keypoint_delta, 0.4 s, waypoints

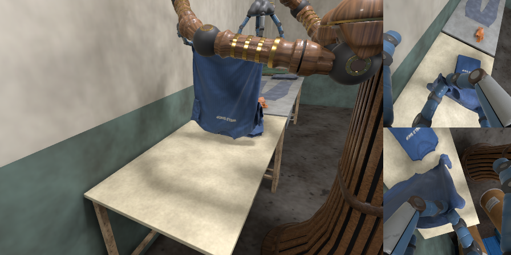R 353 27 1216, 0 100 0, -11 0 -99, 0, tips 0 -11 175, 116 0 177, 1 8 173, -116 0 177. L 11 27 1385, 21 69 70, 64 -63 43, 0, tips 0 11 175, 116 0 176, 0 -9 173, -115 0 177. Base. Camera 1492, -2 39 92, 100 6 0

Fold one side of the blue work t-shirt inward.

R479516456500500504499500495t500517488i500500500m499476482r500500500 L477511462503513487503512486t500482488i500500500m499524482r499500500 B500500500
